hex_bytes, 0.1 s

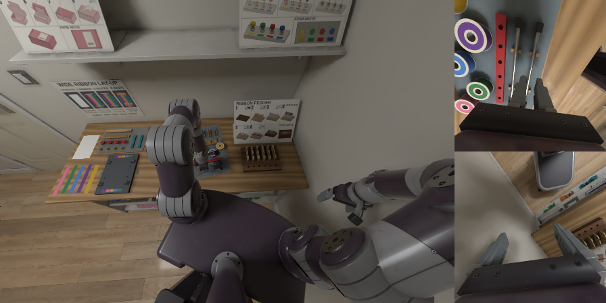R 418 611 130, 0 100 0, -93 0 36, 94. L -135 850 387, 0 100 0, 21 0 -98, 20. Base. Head 21 59. Camera 919, 0 86 51, 100 0 0

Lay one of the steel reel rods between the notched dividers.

7FC7FE8028008008000007FF801846800800800CA5800800800800800
